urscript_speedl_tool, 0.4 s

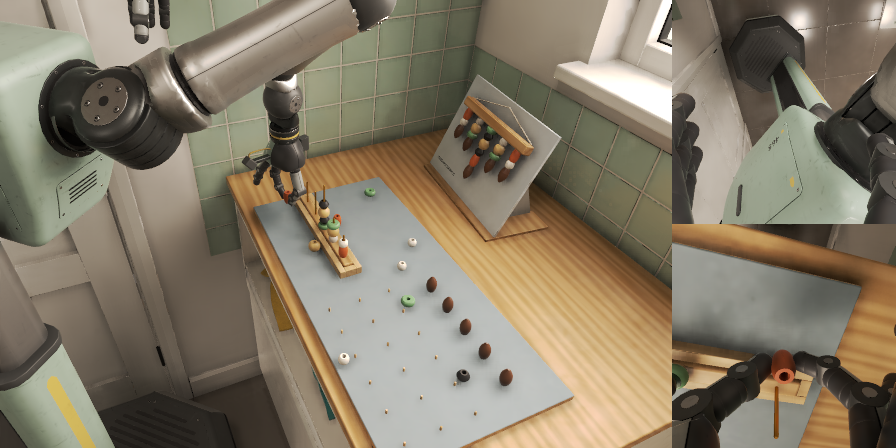R -103 659 921, -2 100 3, -65 -3 76, 13, tips 0 -17 144, 23 86 141, 0 14 146, -23 87 142. L -282 247 783, -10 98 -19, 23 -17 -96, 126, tips 0 76 145, 23 -74 147, 0 -74 147, -23 -74 147. Camera 728, 1 63 78, 100 -1 0

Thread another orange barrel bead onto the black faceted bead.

speedl(in_tool([-0.008, -0.049, -0.079, 0.02, 0.02, -0.70]), a=5) # right
rq_move(255) # right
set_thumb([0.000, 0.000, 0.000]) # right
set_index([0.000, -0.013, 0.005]) # right
set_middle([0.000, 0.000, 0.000]) # right
set_ring([0.000, 0.000, 0.000]) # right
speedl(in_tool([0.000, 0.000, 0.000, 0.00, 0.00, 0.00]), a=5) # left
rq_move(0) # left
set_thumb([0.000, 0.000, 0.000]) # left
set_index([0.000, 0.000, 0.000]) # left
set_middle([0.000, 0.000, 0.000]) # left
set_ring([0.000, 0.000, 0.000]) # left
